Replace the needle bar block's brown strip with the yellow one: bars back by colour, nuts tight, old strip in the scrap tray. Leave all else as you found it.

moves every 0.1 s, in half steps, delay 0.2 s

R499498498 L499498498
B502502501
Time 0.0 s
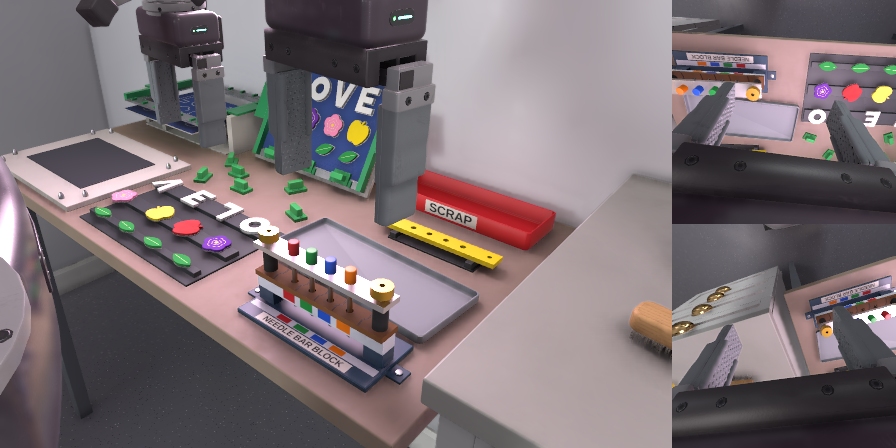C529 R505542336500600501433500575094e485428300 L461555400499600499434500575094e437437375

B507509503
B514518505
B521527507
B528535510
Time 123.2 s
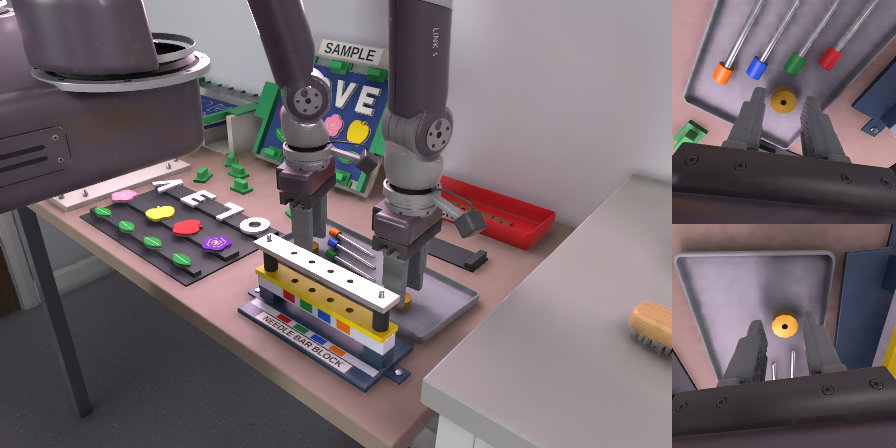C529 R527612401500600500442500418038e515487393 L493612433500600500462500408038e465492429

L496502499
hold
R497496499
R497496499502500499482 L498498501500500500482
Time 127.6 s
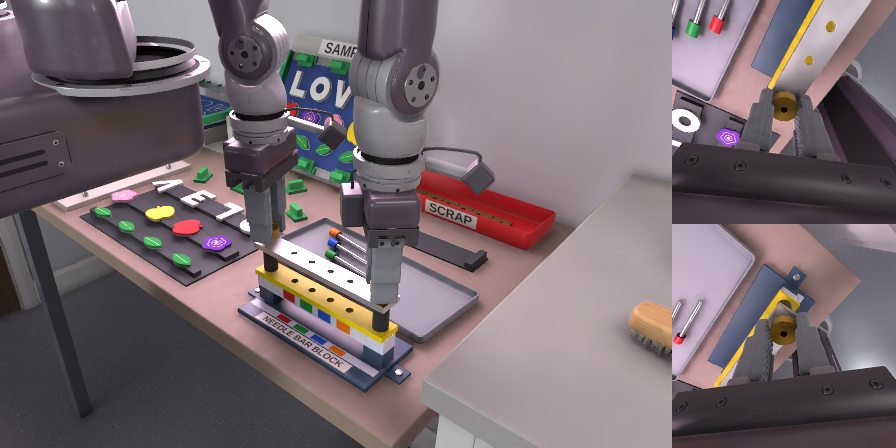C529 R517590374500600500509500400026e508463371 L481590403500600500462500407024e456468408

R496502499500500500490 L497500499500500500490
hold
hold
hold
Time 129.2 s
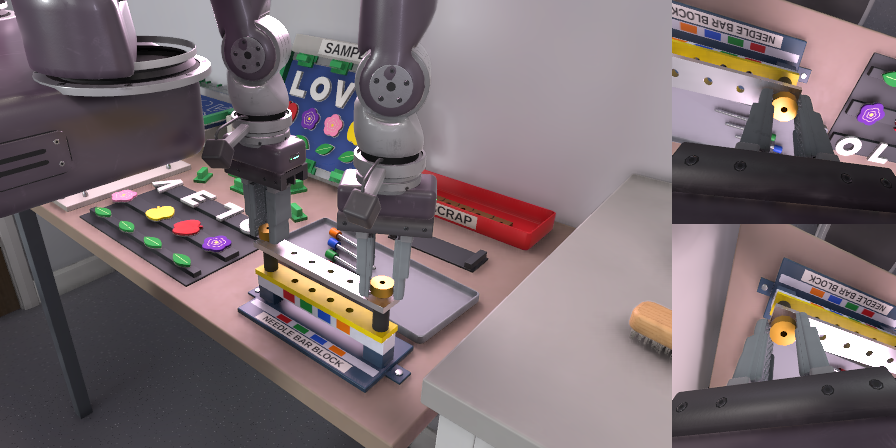C529 R517590374501600500403501526026e508464371 L481590403500600500426500568024e456468408

R493502498498620501500e504504501 L494502500502620499500
R493502498498622501500e504504501 L494502500502622499500
R493502498498622501500e502504499 L494502500502622499500
R493502498500620500500e504504501 L494502500502620499500
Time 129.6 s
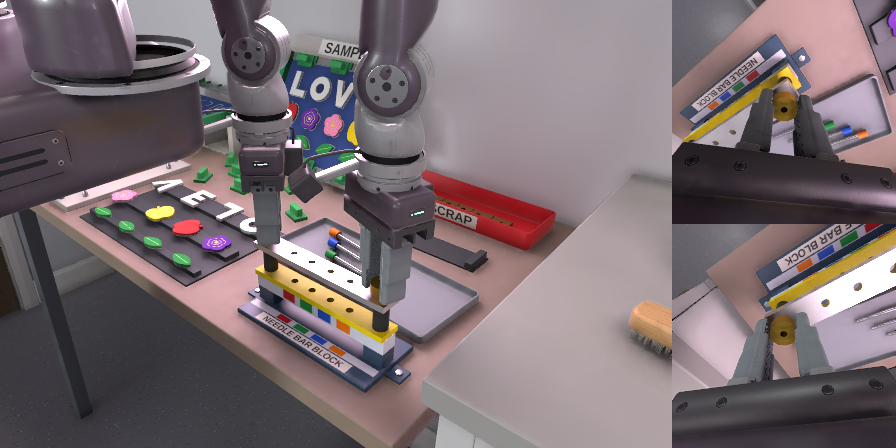C529 R518590374501600500461500592026e508464371 L482590403500600499507501600024e456468408

R494502500500620500500e504504501 L494502500502618499500
R494502500498622501500 L494502502502620499500
R492502501500622500500 L494502502502622499500
R492502501500620500500 L494502502503620497500
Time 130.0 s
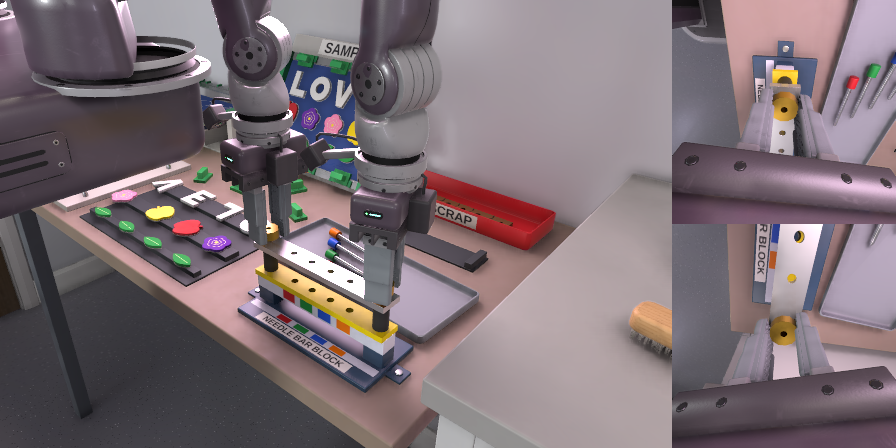C529 R517590373500600500547500588026e508464371 L481590403499600499583501556024e456468408

R492502501501622502500 L494502502503622497500
R494502502501620502500 L494502502501620497500
R494502502500620500500 L496502501502620499500
R494502502500620500500 L496502501502620499500
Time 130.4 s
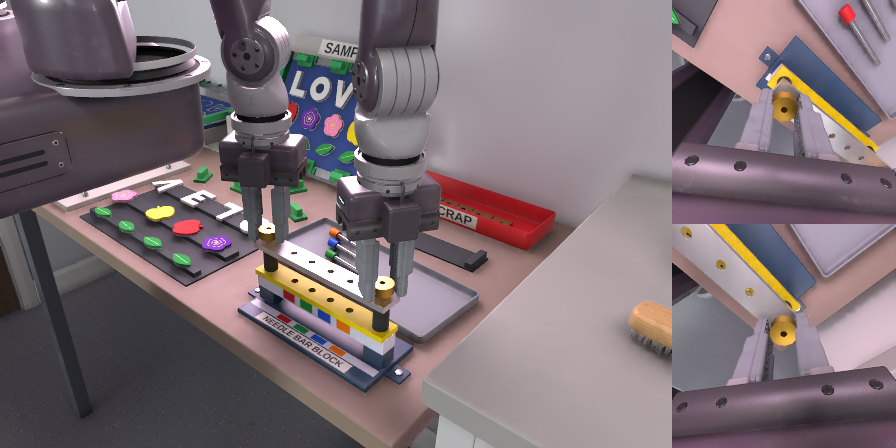C529 R517590373500600500598500518026e508464371 L481591403500600500595500470024e456468407

R494502502501622502500 L496502501501622497500
R494502502501622502500 L496502501501620497500
R496502501500596500500 L496502501502594499500
R496502501500546500500 L496502501500546500500
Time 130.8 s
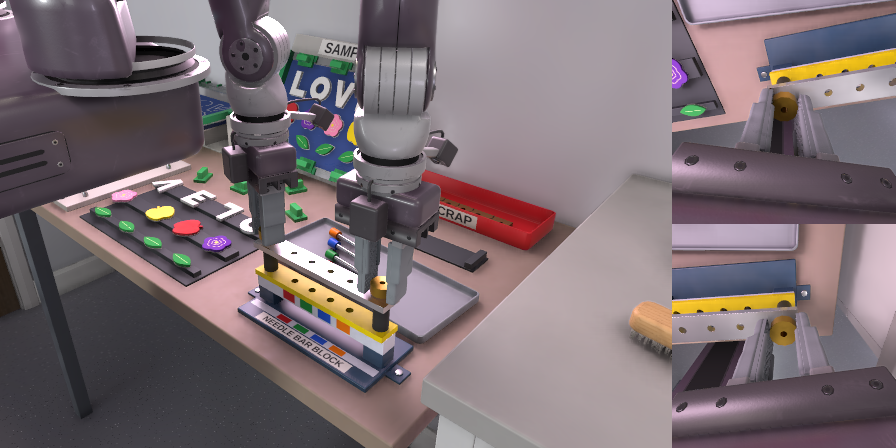C529 R517590373500600500575500434026e508464371 L481591403500600500536500407024e456468407

hold
hold
hold
R498498501 L498498501
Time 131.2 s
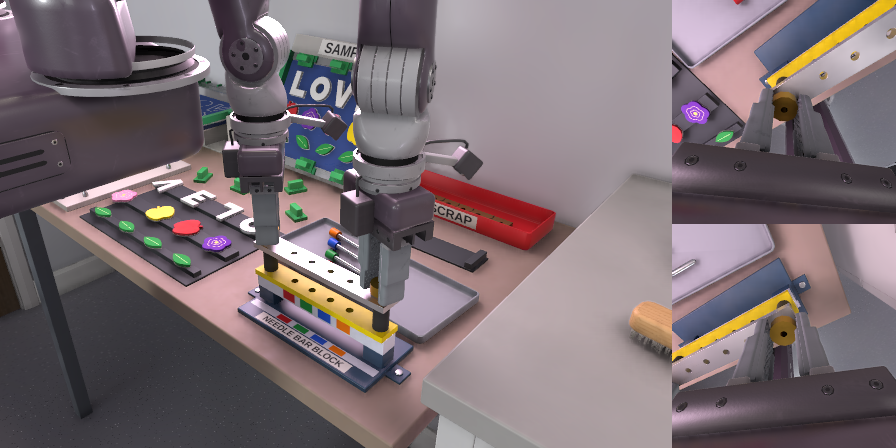C529 R517590373500600500551500414026e508464371 L481591403500600500506500400024e456468408

hold
hold
hold
R498498501500500500510 L498498501500500500512
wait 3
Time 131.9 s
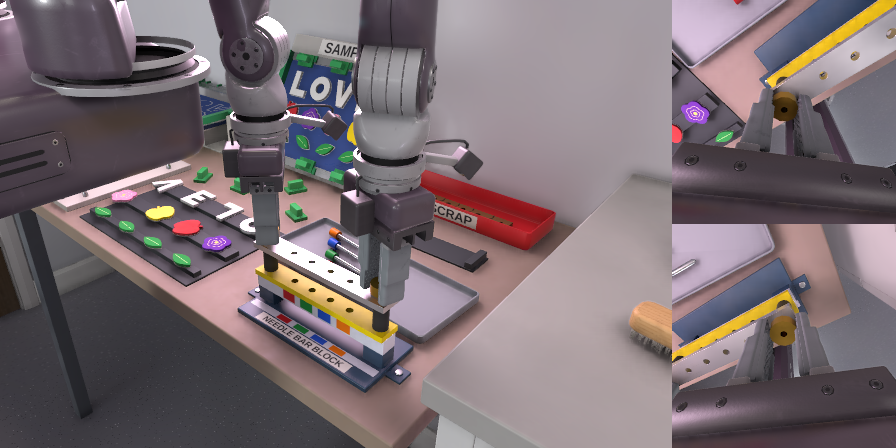C529 R517590373500600500551500414036e508464371 L481591403500600500506500400026e456468408

R496500499500482500500 L498500501500482500500
R496502501500436500500 L497502499500436500500
R496502501500398500500 L496502499500396500500
R496500501500382500500 L496500501500382500500
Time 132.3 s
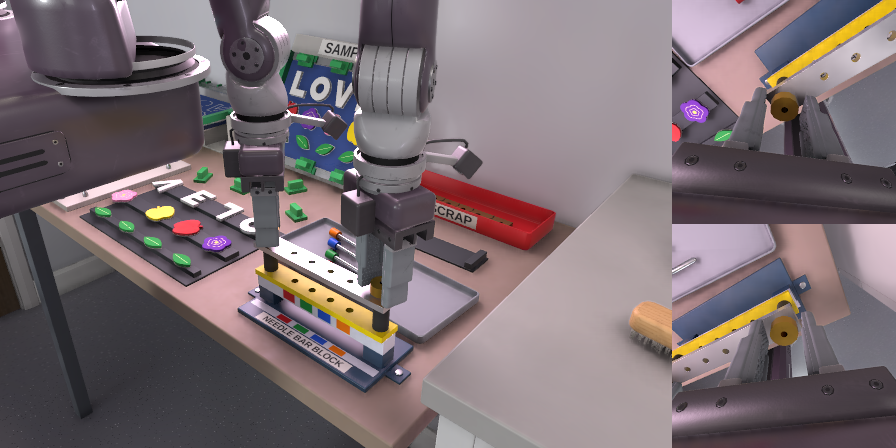C529 R517590373500600500556500417036e508464371 L481591403500600500511500401036e456468408

R498498501500380500500 L498498501500380500500
R498498501502380499500 L497498499500380500500
R497498499503382501500 L497498499500380500500
R497498499500382500500 L498498501500380500500
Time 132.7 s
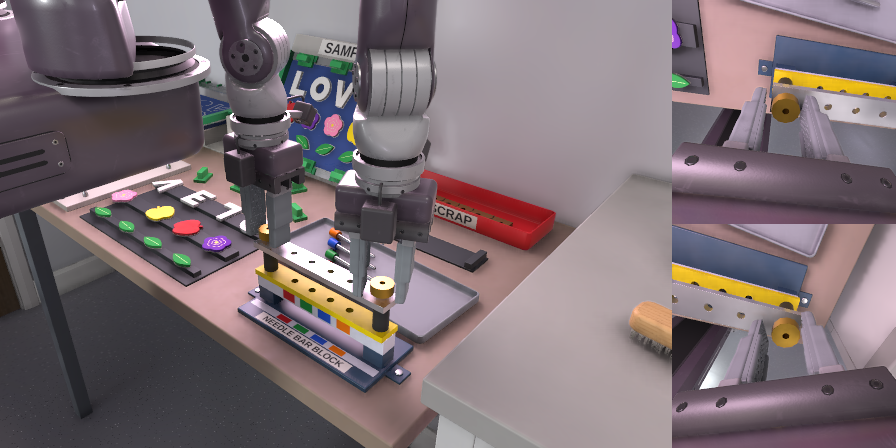C529 R517591374500600499599500485036e508464371 L481591403500600500581500441036e456468407

R497498499500382500500 L498498501498380501500
R498498501500382500500 L498500501497380499500
R498498501500382500500 L498500501500382500500
R496498501500380500500 L496498499500380500500
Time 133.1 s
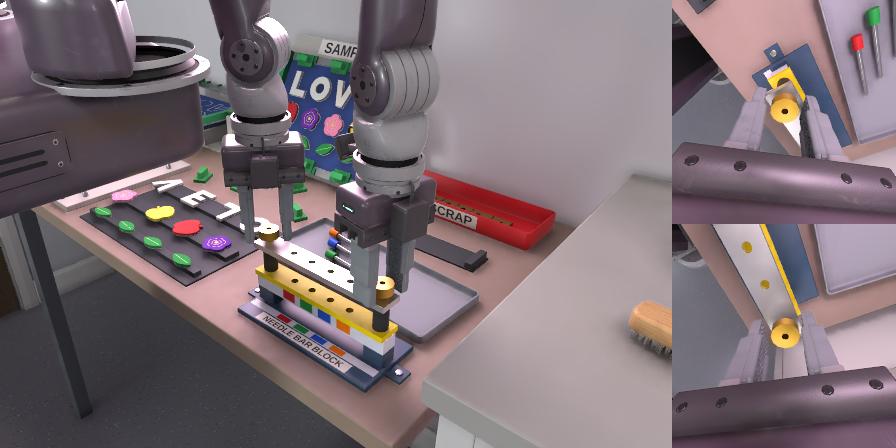C529 R517591373500600500573500568036e508464371 L481591403499600500596501526036e456468408

R496498499500382500500 L497498499498380501500
R497498499500382500500 L497498499498378501500
R498500501500382500500 L498498501500380500500
R498500501500382500500 L498498501500380500500
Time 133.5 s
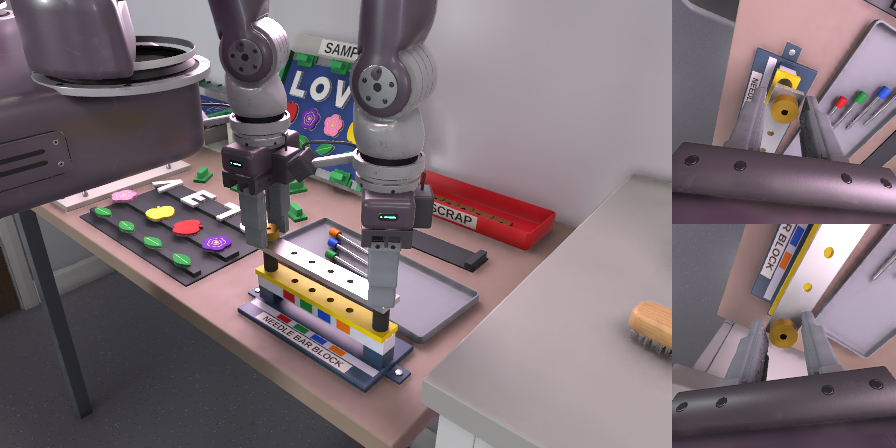C529 R517591374500600500493500600036e508464371 L481591403500600500540500592036e456468408

R498498501500382500500 L498498501497380499500
R497498499500380500500 L498498501497380499500
R498498501502380499500 L497500499498380501500
R498498501502382499500e485502493 L497500499500382500500e504502499
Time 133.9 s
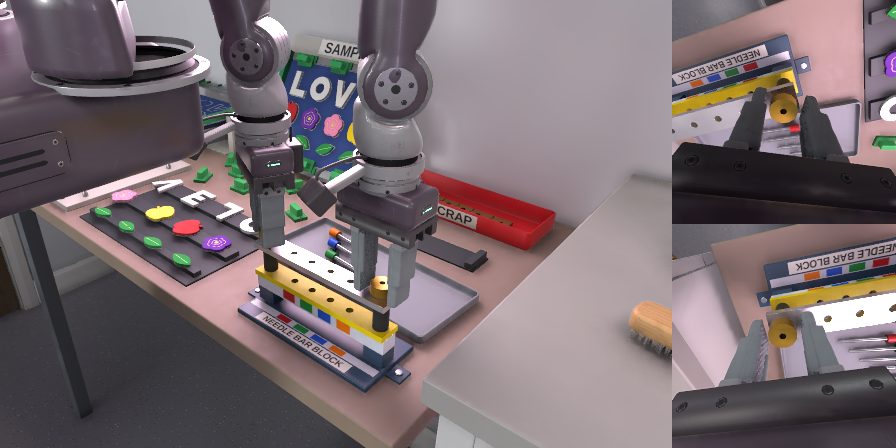C529 R517591374500600500412500547036e510464372 L481591403500600500443500582036e456468408

R497498499500384500500 L498498501500382500500
R497496499500382500500 L496498499498380501500
R496496501500382500500 L497498499497380499500
R498500501500380500500 L498500501500378500500
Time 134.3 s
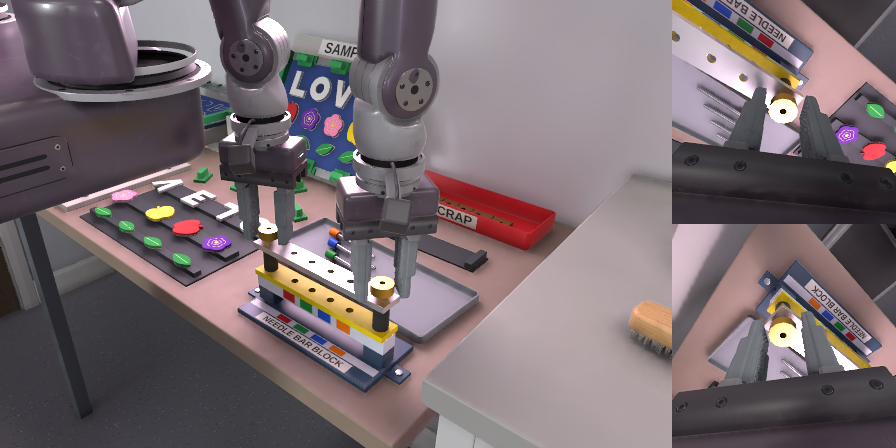C529 R517591374500600500404501471036e508464371 L481591403500600500402500519036e457468407

R500500500500380500500 L498498501500380500500
R497498499500382500500 L498498501500382500500
R498496501500400500500 L496498501500398500500
R498498501500448500500 L496498499500444500500
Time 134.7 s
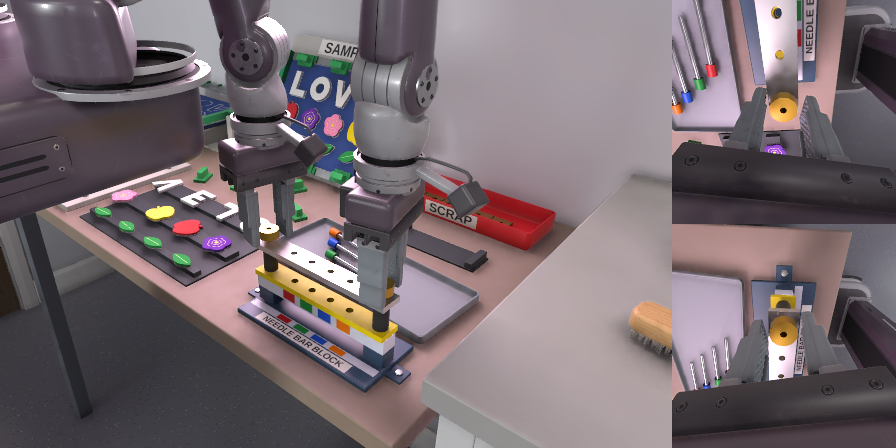C529 R517591374500600500463500407036e508464371 L481591403500600500424500435036e457468407

R498498501500486500464 L497498499499484498464
hold
L498500501500500500500
R496500501502500499500
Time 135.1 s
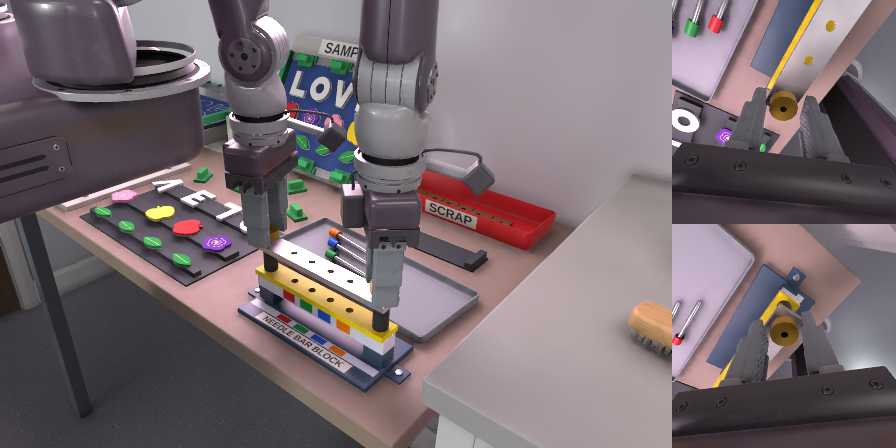C529 R517590374500600500509500400031e509464371 L481591403500600500463500407031e456468407

R496500501502518499500 L497500499500520500500
R496500501500566500500 L497500499500566500500
R496500501500606500500 L497500499500604500500
R496500501500620500500 L497500499502618499500
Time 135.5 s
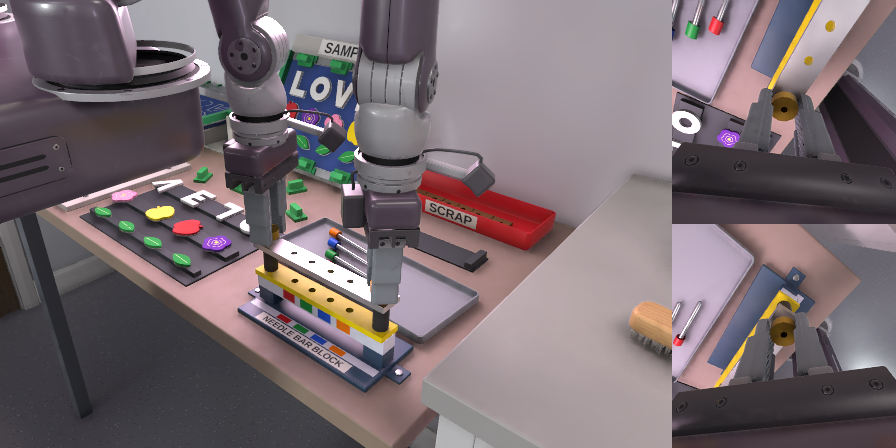C529 R517590374500600500498500400024e509464371 L481591403500600500452500412026e457468408

R496500501500620500500 L497500499502620499500
R496500501500622500500 L497500499502622499500
R496500501500624500500 L496500499502624499500
R496500501500622500500e517500507 L495500498502622499500
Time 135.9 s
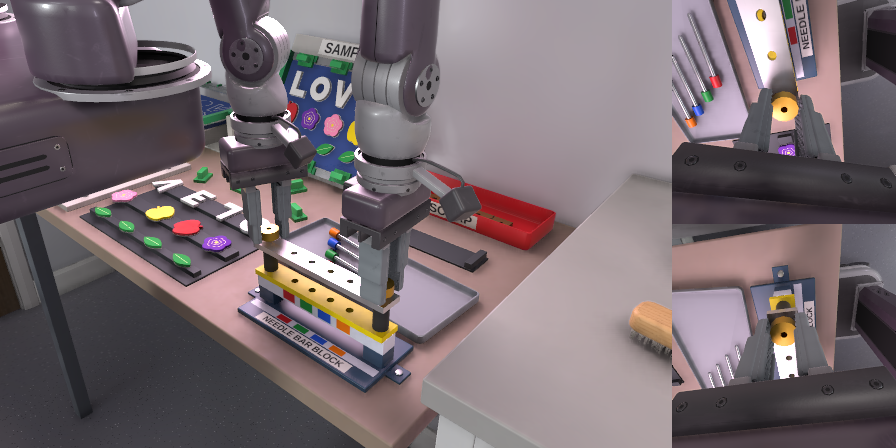C529 R517590374500600500430500428024e509464371 L481591403500600500405500468026e457468408

R496500501498622501500 L495500498500622500500
R496500501498622501500 L495500498500622500500
R496500501498624501500 L495500498500622500500
R496500501500622500500 L493500498500622500500
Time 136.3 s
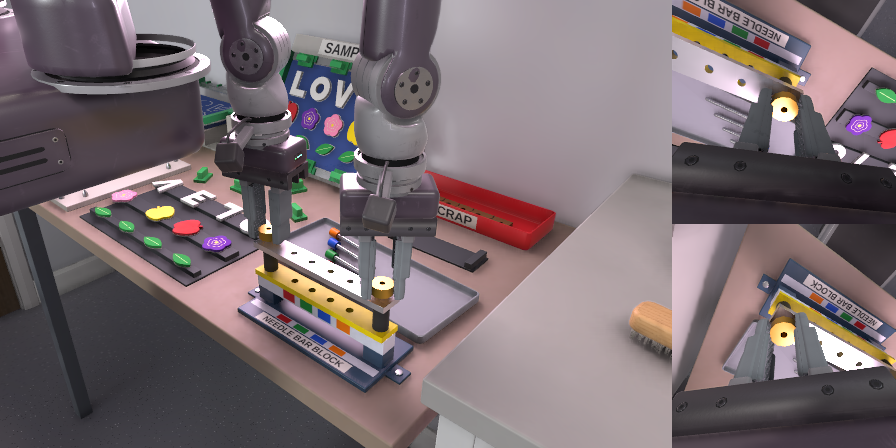C529 R517590374500600500402500521024e511464372 L481591403500600500423500564026e457468407

R496500501500622500500 L494500500502622499500
R496500501500622500500 L494500500502622499500
R496500501500624500500 L494500500503622501500
R496500501498622501500 L494500500503620501500
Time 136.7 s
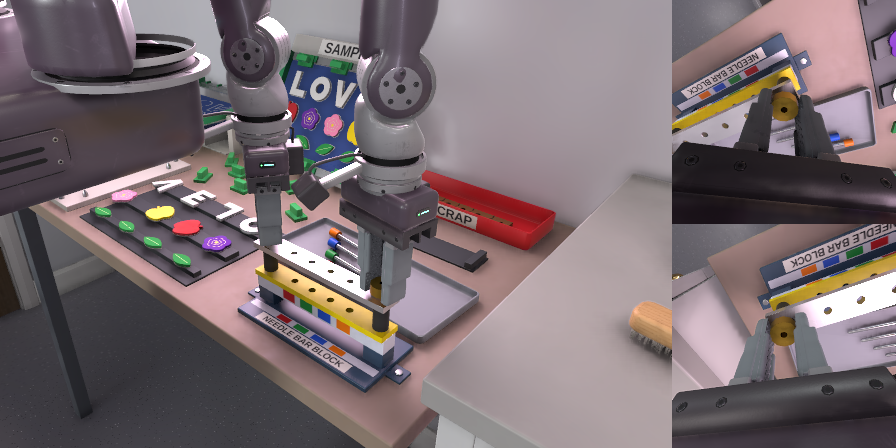C529 R517590374500600500446500584024e509464371 L482591403500600500491500600026e457468408

R496500501498622501500e505502502 L494500500503622501500
R496500501498624501500e500502500 L494500502503624501500
R496500501498622501500e500502500 L494500502502622499500
R496500501498622501500e510500503 L494500502502622499500
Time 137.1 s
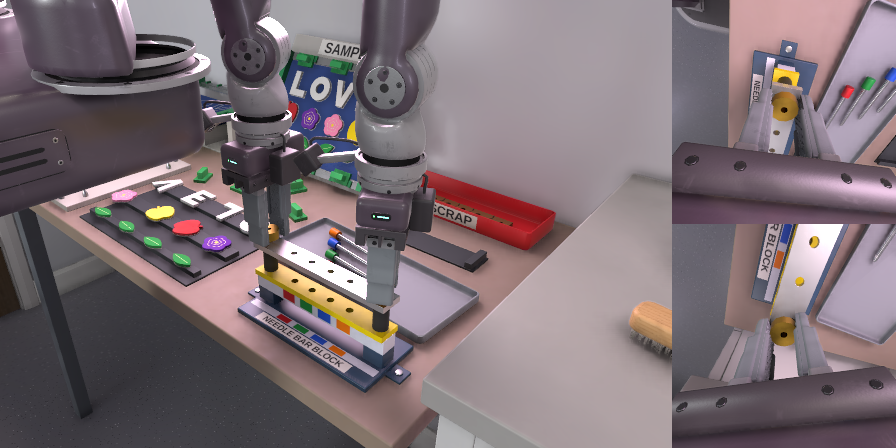C529 R517591373500600500543500590024e509464371 L481591403500600500580500561026e457468408

R496500501498622501500 L494500502502620499500
R494500502498622501500 L494500502502620499500
R494500502498622501500 L496500501502624499500
R494500502498620501500 L496500501501622497500
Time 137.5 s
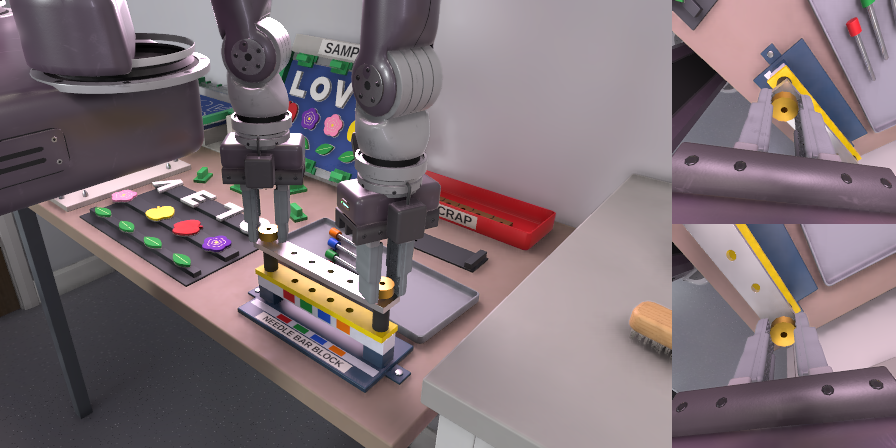C529 R517591373500600500597500522024e508464371 L481591403499600500597501476026e457468407

R496500501498624501500 L496500501501622497500
R496500501498624501500 L496500501502622499500
R496500501498602501500 L496500501500602500500
R496500501500558500500 L496500501500556500500
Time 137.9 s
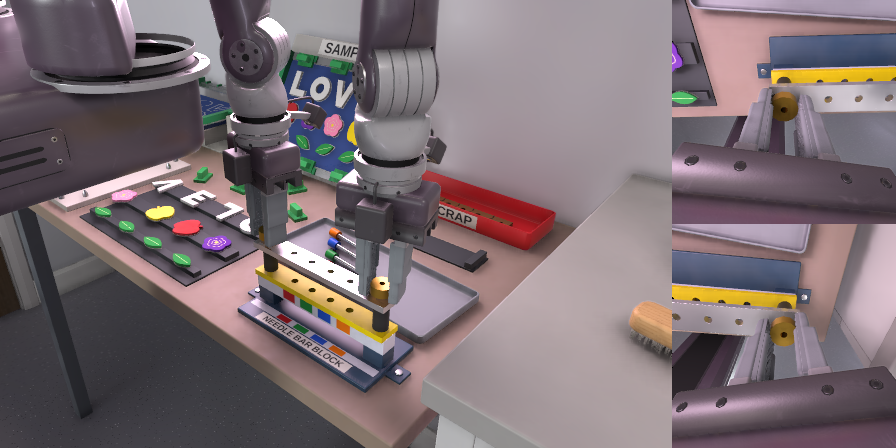C529 R517591373500600500578500438024e508464371 L481591403500600500541500409026e457468407

L496500501500516500500
R496500501500504500500
hold
R498498501500500500500
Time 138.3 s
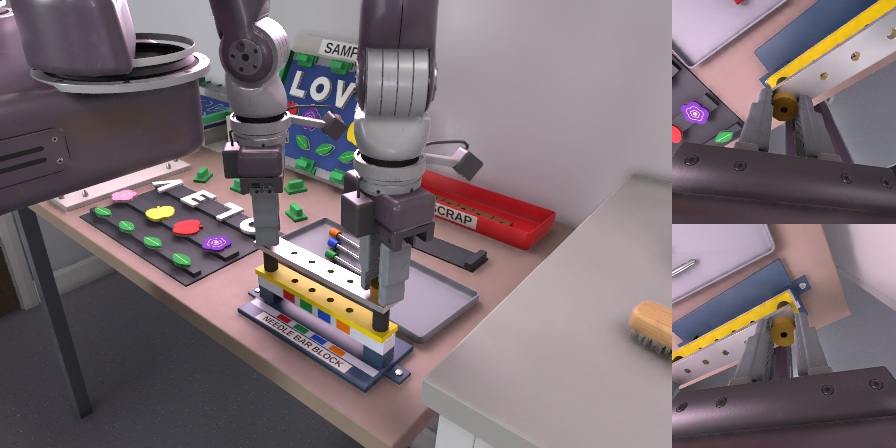C529 R517591373500600500552500414024e508464371 L481591403500600500506500400026e457468407

hold
hold
hold
R498498501500500500512 L498500501500500500510
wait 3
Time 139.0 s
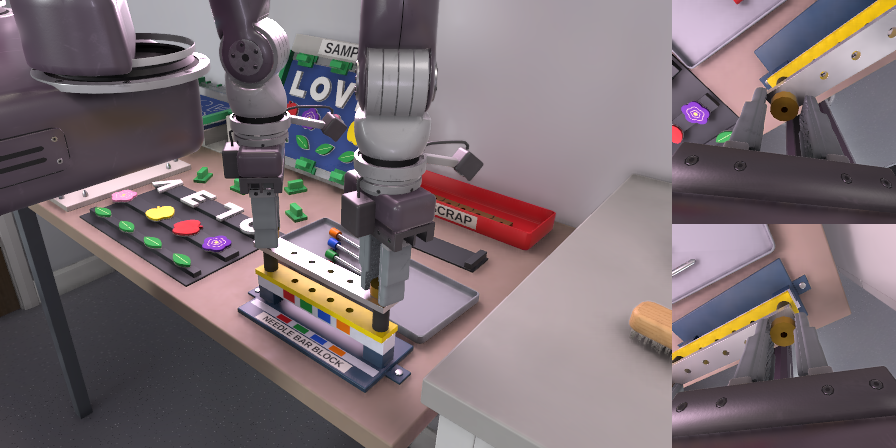C529 R517591373500600500552500414036e508464371 L481591403500600500505500400036e457468407

R496498499500490500500 L497498499500488500500
R496500499500448500500 L497498499500444500500
R496500501500404500500 L498498501500402500500
R496500501500384500500 L498498501500384500500
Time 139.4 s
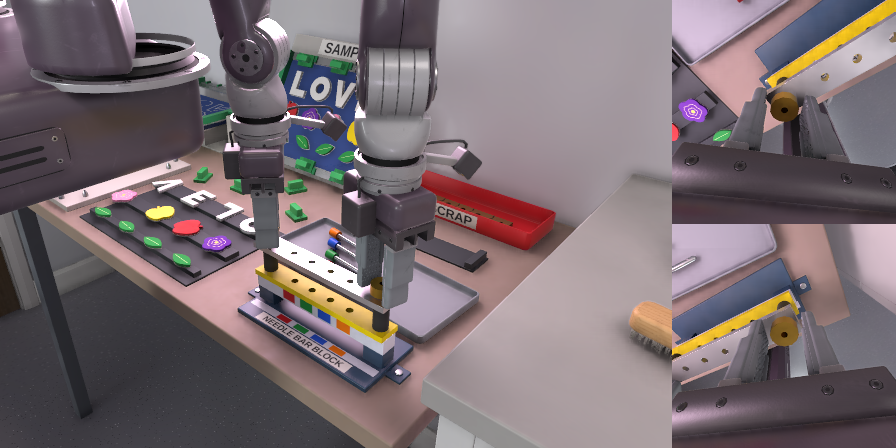C529 R517591373500600500565500424036e508464371 L481591403500600500523500403036e457468407

R498498501500380500500 L498498501500380500500
R498498501500382500500 L497498499499380498500
R498498501501382502500 L497500499499380498500
R496498499501382502500 L496500501498382501500
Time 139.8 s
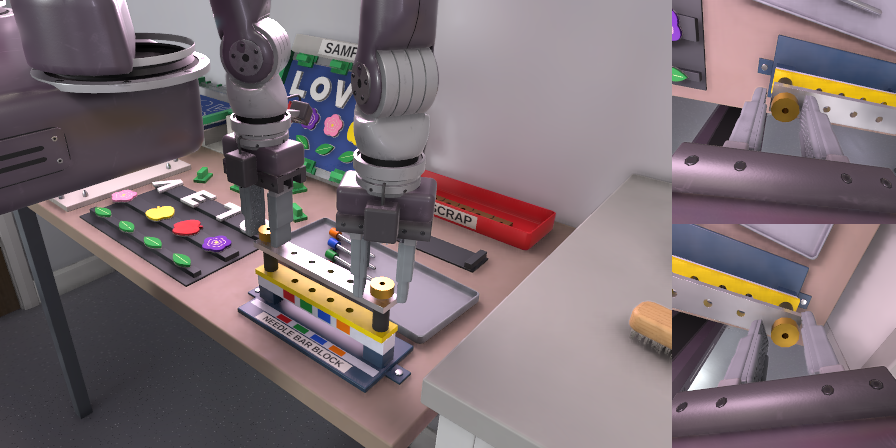C529 R517591374500600499600500491036e508464371 L481591403500600500584500446036e457468407

R496498499502382499500 L498498501498380501500
R498498501502382499500 L498498501498380501500
R497498499500380500500 L496498499498380501500
R497500499500380500500 L496500499500380500500
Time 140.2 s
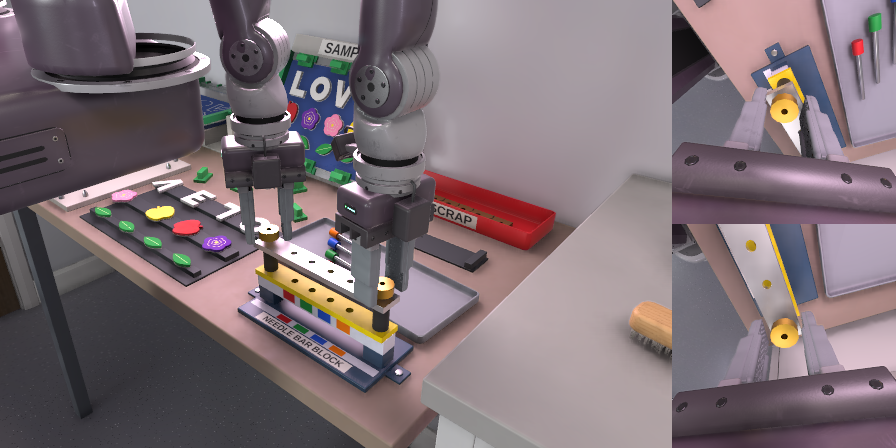C529 R517591374500600500569500572036e508464371 L481591403500600500595500532036e457468407

R498500501500382500500 L498500501500380500500
R498498501500382500500 L498498501498380501500
R498498501500380500500 L498498501498378501500
R497498499500382500500 L497498499498380501500
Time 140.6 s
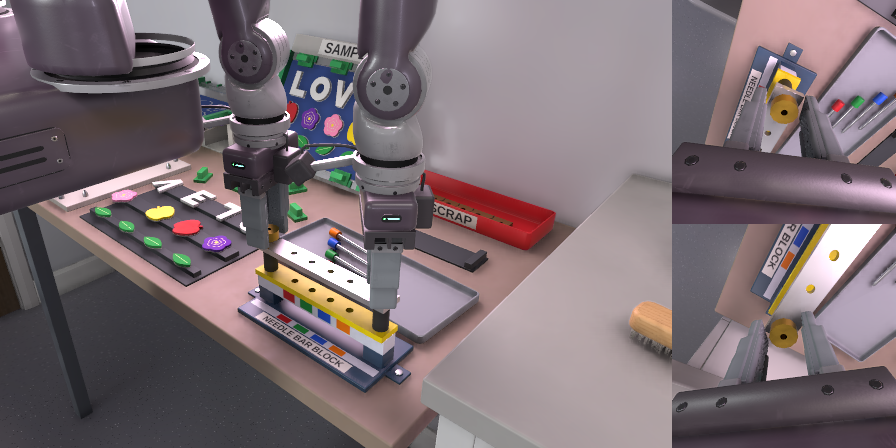C529 R517591374500600500487500599036e508464371 L481591403500600500534500594036e457468407

R496498499500382500500e494502496 L497498499500382500500e502500499
R498498501500382500500 L498498501500380500500
R497498499500382500500 L498498501499380498500
R497498499500382500500 L497498499497382499500
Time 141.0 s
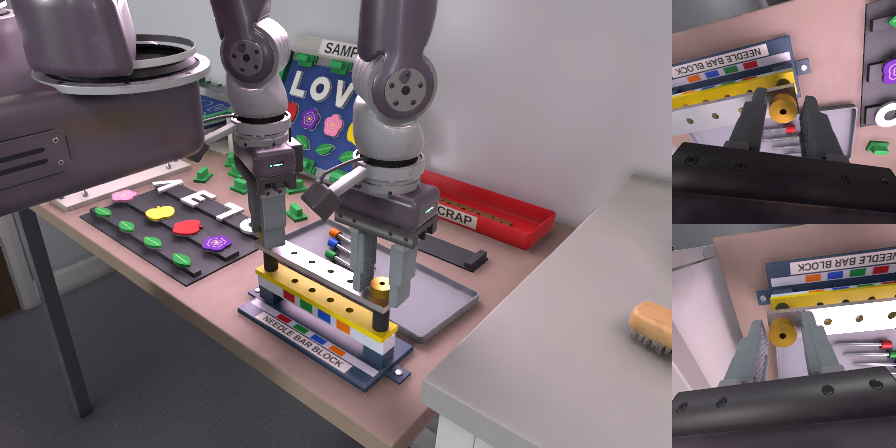C529 R517591374500600500414500550036e508464371 L481591403499600500447500585036e457468407

R498500501500382500500 L497500499498380501500
R498498501500382500500 L498500501498380501500
R498498501500382500500 L498498501500380500500
R498498501502382499500 L496498501500380500500
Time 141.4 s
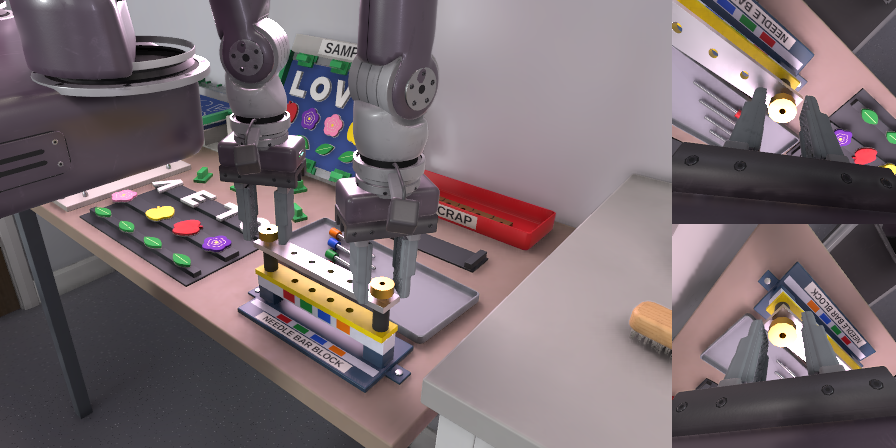C529 R517591374500600500407500464036e508464371 L481591403500600500401500511036e457468407

R497498499502380499500 L497498499500380500500
R497498499500382500500 L497498499499382498500
R498498501500392500500 L498500501499392498500
R498498501500436500500 L498500501498434501500
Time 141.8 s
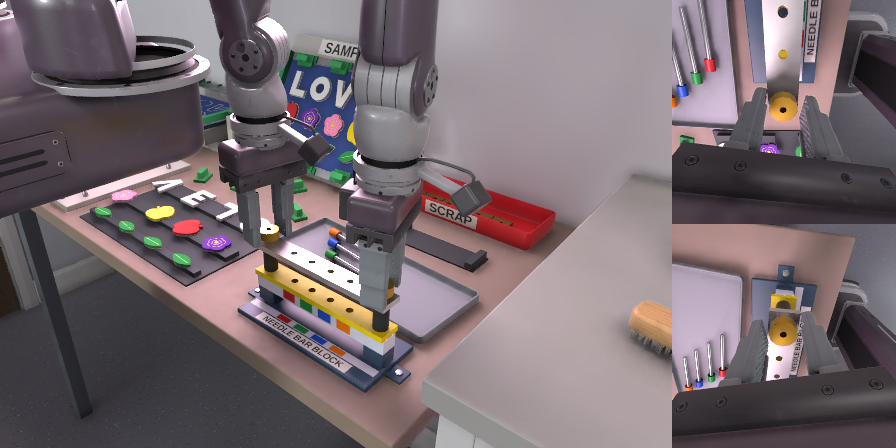C529 R517591374500600501470500405036e509464371 L481591403500600500429500429036e457468407

R497498499500480500464 L498498501500478500464
hold
hold
hold
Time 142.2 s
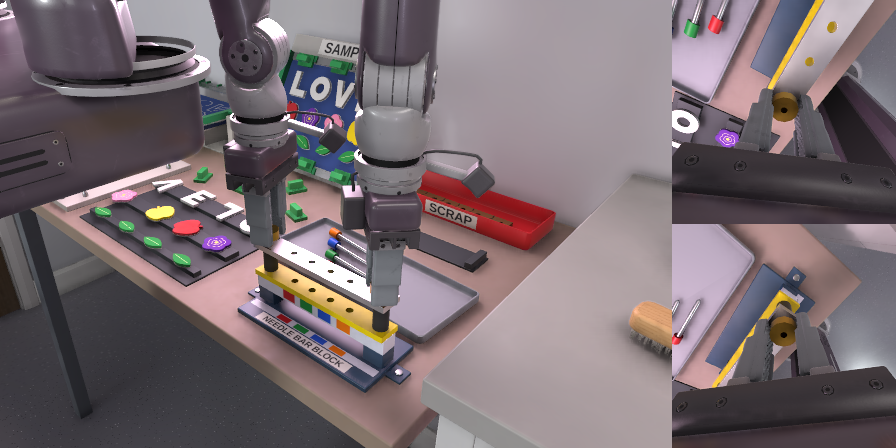C529 R517591374499600500510500400026e509464371 L481591403500600500463500407025e457468407

R496498501500512500500 L497498499500512500500
R496498501500556500500 L497498499500554500500
R496498501500598500500 L497498499500598500500
R496498501500616500500 L497498499500618500500
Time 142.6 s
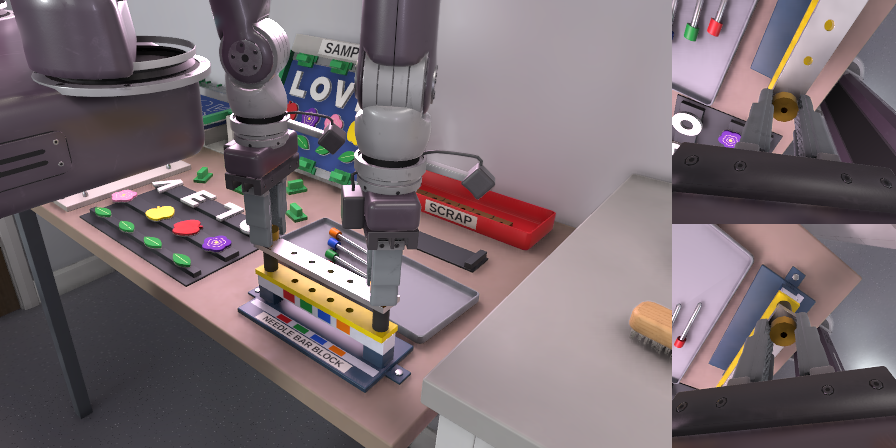C529 R517591374499600500492500400026e509464371 L481591403500600500447500415025e457468407

R496498499499622498500 L497498499502622499500
R496498499500620500500 L497498499502620499500
R496498499498622501500 L496498499500622500500
R496498499498620501500 L495498498500620500500
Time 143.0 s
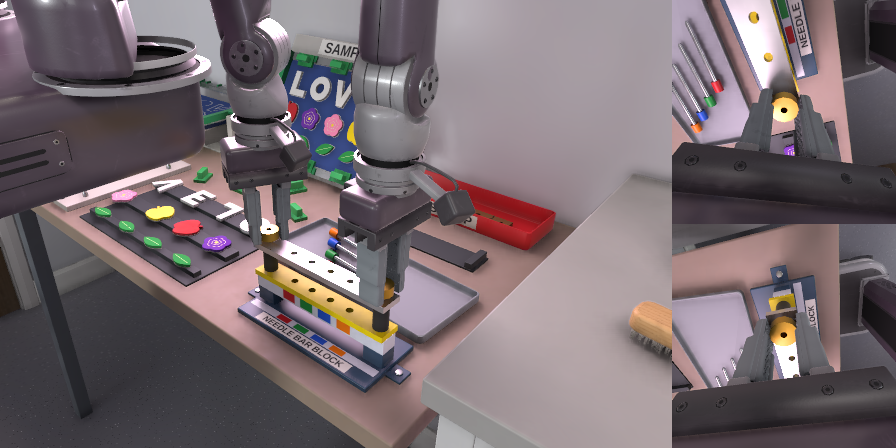C529 R517591374500600501418501443026e508464371 L481591403500600501401500487025e457468407

R496498499500620500500 L495498498500620500500
R496498499500618500500e514500504 L496498499500620500500
R496498499498618501500 L496498499500620500500
R496498499498618501500 L496498499502620499500
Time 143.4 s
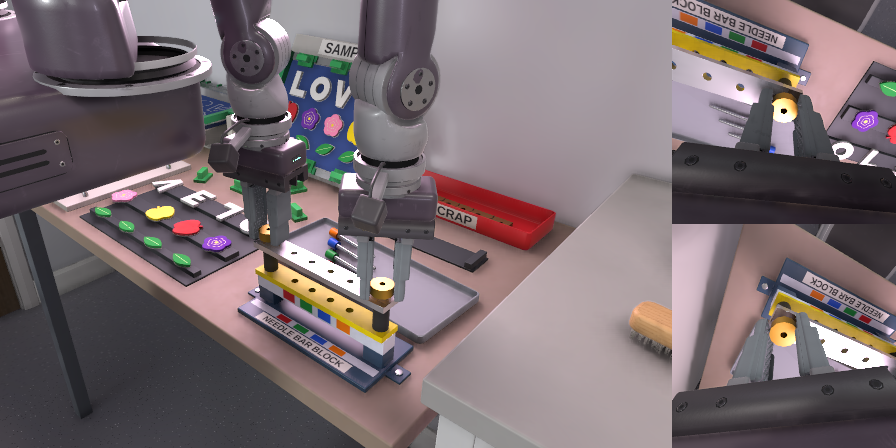C529 R517591374501600500404500529026e508464371 L481591403500600500428500570024e458468407

R494498500498618501500 L496498499502620499500
R494498500500620500500 L494498500502620499500
R494498500500620500500 L494498500502620499500
R494498500500618500500e504502501 L494498500502620499500
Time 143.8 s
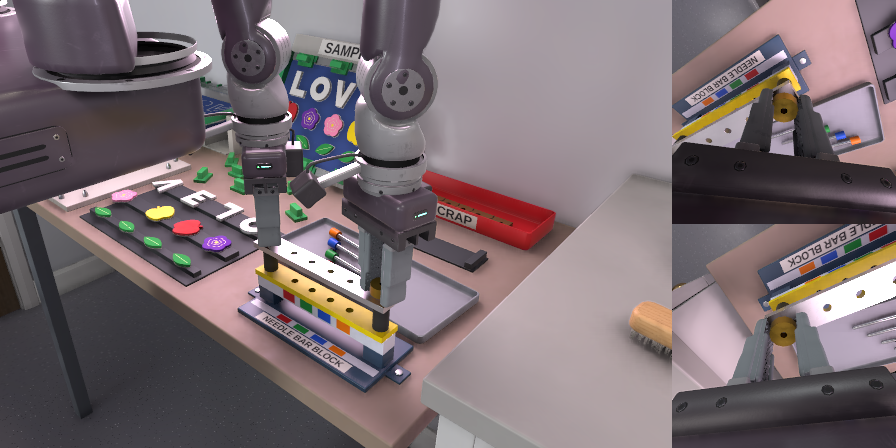C529 R517591374500600500454500589026e509464371 L481591403500600500499500600024e458468407

R494498500498618501500 L494500500502622499500
R494498500498618501500e505502502 L494500500502620499500
R494500500498620501500 L496500499502620499500
R494500502498618501500 L496500499502620499500
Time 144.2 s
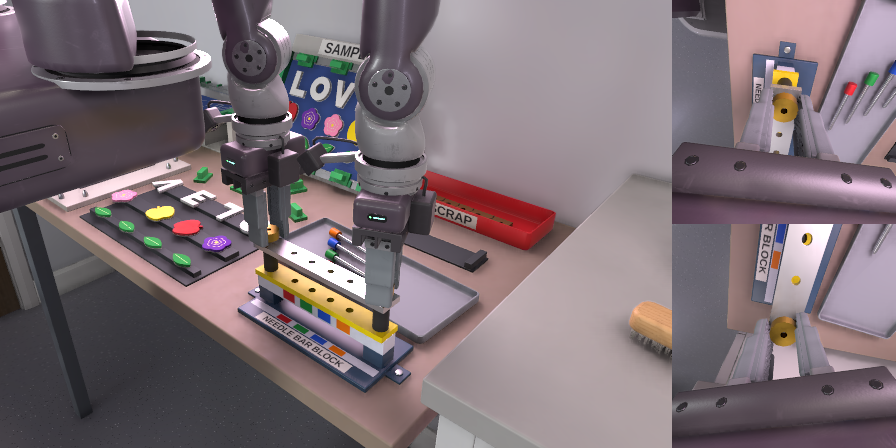C529 R517591373500600500540500592026e508464371 L481591403499600499577501563024e458468408

R494500502498618501500 L496500501501620497500
R494500502500620500500 L496500501501622497500
R494500502500620500500 L496500501501622497500
R494500502500618500500 L496500501501620497500
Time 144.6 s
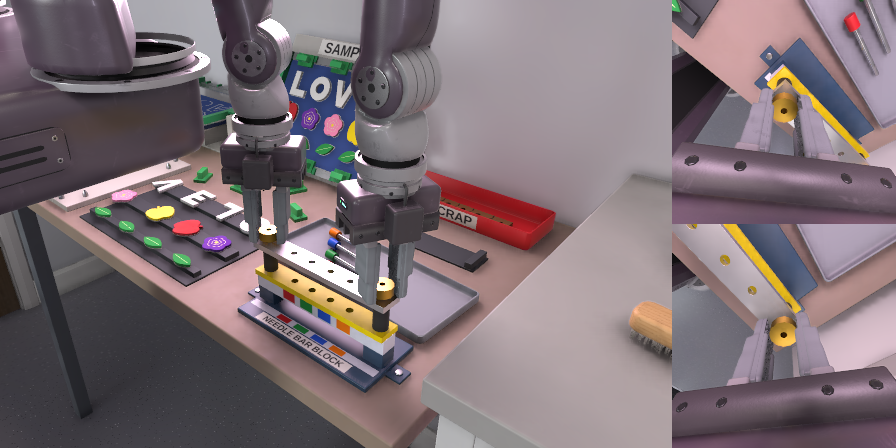C529 R517591373500600500597500526026e509464371 L481591403499600500598501479024e458468407

R494500502500618500500 L496500501501620497500
R494500502498618501500 L496500499501620497500
R495500504498608501500 L496500499502610499500
R497500503500564500500 L496500499500566500500
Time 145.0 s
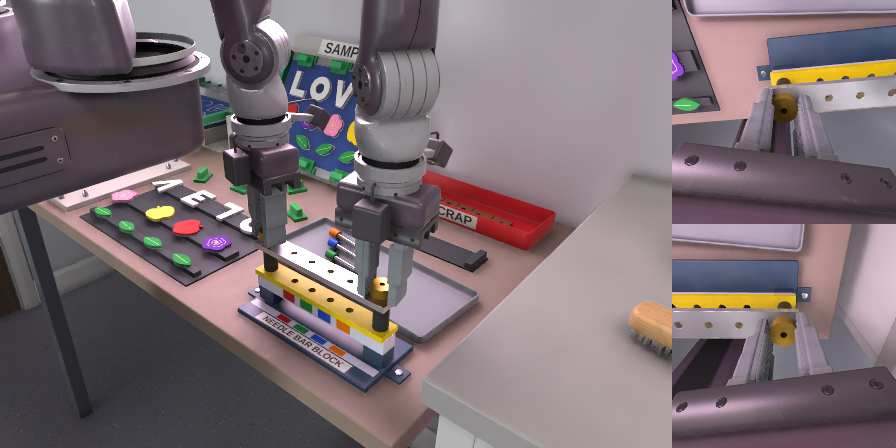C529 R517591373500600500580500440026e508464371 L481591403500600500544500410024e458468407

hold
hold
R498498501500500500500 L498498501500500500500
hold
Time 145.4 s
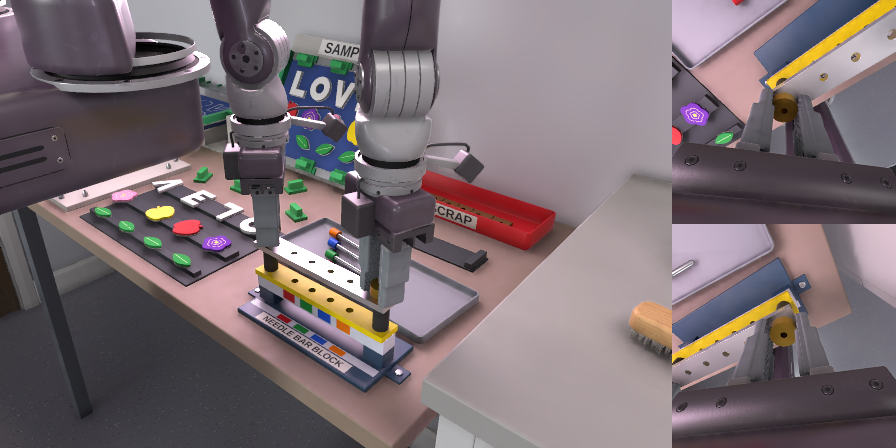C529 R517591373499600500550500414026e509464371 L481591403500600500505500400024e458468407

hold
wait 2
R498498501500498500510 L498498501500500500512
hold
R498498501500500500500
